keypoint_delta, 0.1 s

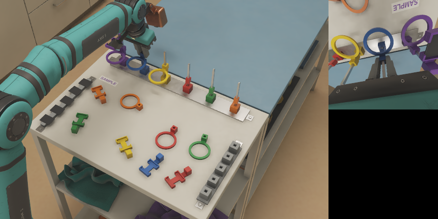R -81 988 1157, 14 97 21, -85 0 52, 16. Camera 1089, -1 74 67, 100 1 0

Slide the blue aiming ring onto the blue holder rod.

R499513499495500505506500498
